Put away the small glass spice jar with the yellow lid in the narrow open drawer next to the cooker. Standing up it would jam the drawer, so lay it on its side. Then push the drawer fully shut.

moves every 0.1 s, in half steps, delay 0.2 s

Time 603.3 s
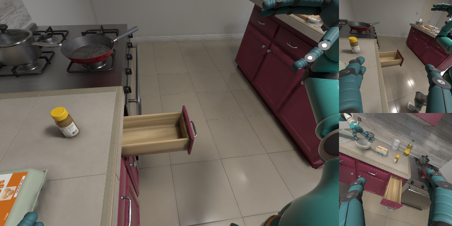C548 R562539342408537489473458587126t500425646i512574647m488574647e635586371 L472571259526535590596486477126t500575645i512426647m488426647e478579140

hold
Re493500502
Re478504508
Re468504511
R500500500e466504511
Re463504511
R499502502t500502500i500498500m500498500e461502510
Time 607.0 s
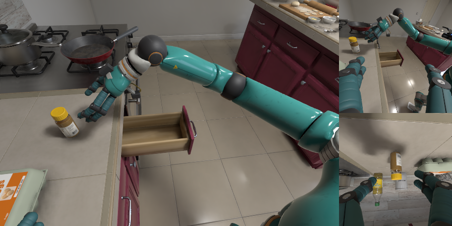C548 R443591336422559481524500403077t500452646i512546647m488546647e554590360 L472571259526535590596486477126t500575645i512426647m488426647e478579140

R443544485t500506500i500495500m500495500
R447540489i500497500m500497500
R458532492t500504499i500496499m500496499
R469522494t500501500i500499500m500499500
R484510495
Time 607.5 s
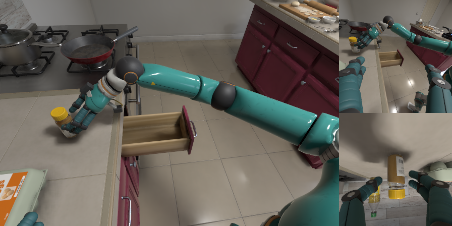C548 R428602332422559481524500403055t500463646i512535646m488535646e545592351 L472571259526535590596486477126t500575645i512426647m488426647e478579140

R496504499
R500500500500502500500
hold
hold
Rt500505500i500496500m500496500
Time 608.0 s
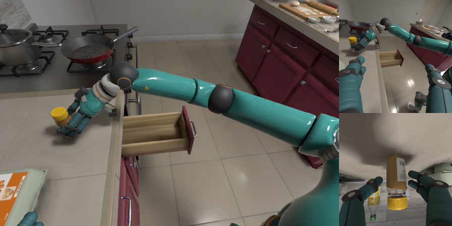C548 R426603332421559482523500403055t500463646i512535647m488535647e543592349 L472571259526535590596486477126t500575645i512426647m488426647e478579140

Ri500495500m500495500
Rt500505500i500495500m500495500
Rt500506500i500495500m500495500
Rt500506500i500495500m500495500
Rt500506500i500495500m500495500
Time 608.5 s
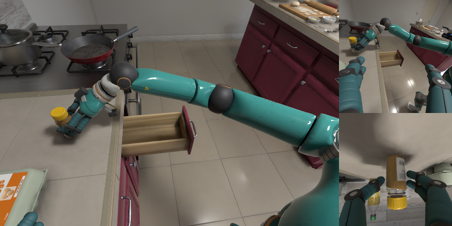C548 R426603332421559482523500403044t500469646i512530647m488530647e543592349 L472571259526535590596486477126t500575645i512426647m488426647e478579140

Rt500503500i500495500m500495500
Rt500506498i500496499m500497499
Rt500515495i500490497m500490497
Rt500524491i500484495m500484495
R502498501t500525490i500482494m500482494
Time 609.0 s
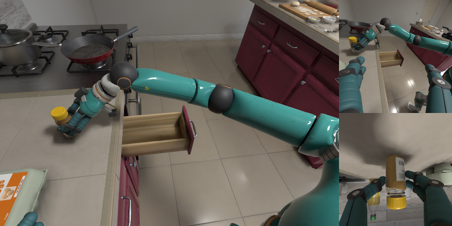C548 R426603332421559482523500403037t500473646i512527647m488527647e543592349 L472571259526535590596486477126t500575645i512426647m488426647e478579140

R504482501i500481494m500481494
R507464501
R508452499
R510454500
R507468501
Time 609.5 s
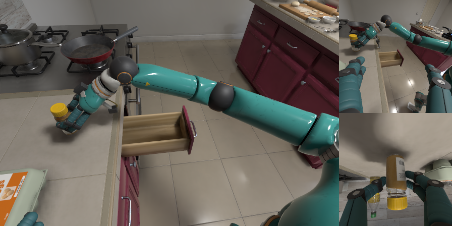C548 R428597332421559482523500403035t500475645i512527646m488527646e543589350 L472571259526535590596486477126t500575645i512426647m488426647e478579140

hold
hold
hold
R523498510506494502500
R549498521516488502500
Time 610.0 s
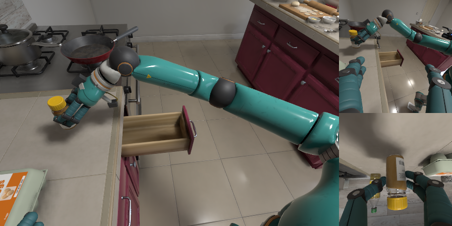C548 R428593332421559482523500403035t500475645i512527646m488527646e544587350 L472571259526535590596486477126t500575645i512426647m488426647e478579140

R569498532535472505500
R576496533553454507500
R575498531562444509500
R572496529567440509500
R569498529567438509500
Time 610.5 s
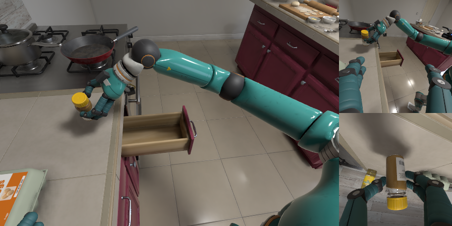C548 R446593340424562479550535421035t500475645i512527646m488527646e558588362 L472571259526534590596486477126t500575645i512426647m488426647e478579140

R569496529565438511500
R568500531564436513500
R568502531564436513500
R568510531563436514500
R565518531563434514500
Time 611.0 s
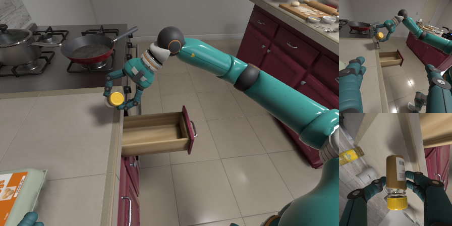C548 R465593348430567476570571493035t500475645i512527646m488527646e572586370 L472571259527534590596486477126t500575645i512426647m488426647e478579140

R559526532560434514500
R555534531560432514500
R547546527559432516500
R539556525559432516500
R528562522556430516500
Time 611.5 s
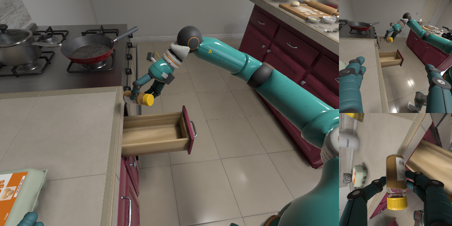C548 R481601356436572473539561569035t500475645i512527646m488527646e587589375 L472571259526534590596486477126t500575645i512426647m488426647e478579140

R519566521556428516500
R512570517555430518500
R506576515553430517500
R500584513547438514500
R497592513537450511500
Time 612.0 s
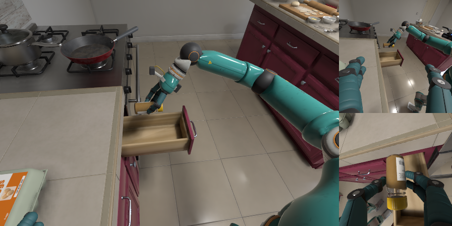C548 R486620361443576470475518595035t500475645i512527646m488527646e591597374 L472571259526535590596486477126t500575645i512426647m488426647e478579140

R496582512519472508500
R497560508508490503500
R499532504
hold
hold
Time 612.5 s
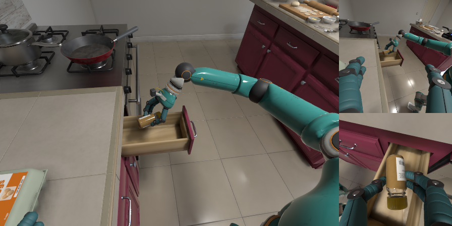C548 R485638363445578470452500588035t500475645i512527646m488527646e591605373 L472571259526535590596486477126t500575645i512426647m488426647e478579140

hold
R496520499500498500500
R492544497
R488564496
R485568496
